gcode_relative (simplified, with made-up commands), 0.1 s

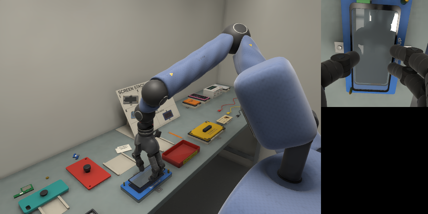R 522 71 59, 0 0 -100, -96 -26 1, 44, tips 0 -34 176, 15 32 178, -15 32 178. Base. Camera -87 397 632, 78 -50 -39, -54 -84 -1

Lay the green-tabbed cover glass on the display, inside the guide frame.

G91 G1 X-0.3 Y0.1 Z-0.8 A0.0 B0.0 C0.0 S29.3
